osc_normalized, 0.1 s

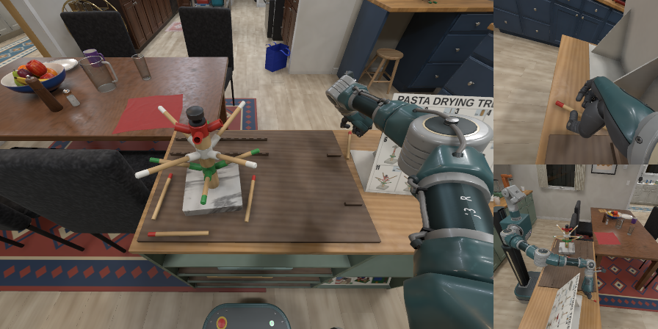R 710 -416 51, 30 -9 -95, -32 -95 -1, 11, tips 18 28 107, 17 66 108, 6 44 74, -10 40 66, -21 39 60. Base. Head 0 50. Camera 132 -4 534, 64 0 -77, 0 -100 0

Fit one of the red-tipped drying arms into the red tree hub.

[0.001, -0.009, -0.050, -0.009, -0.004, -0.015, 0.77, 0.000, 0.000, 0.000, 0.000, 0.000, 0.000, 0.000, 0.000, 0.000, 0.000, 0.000, 0.000, 0.000, 0.000, 0.000, 0.000, 0.000, 0.000, 0.000, 0.000]
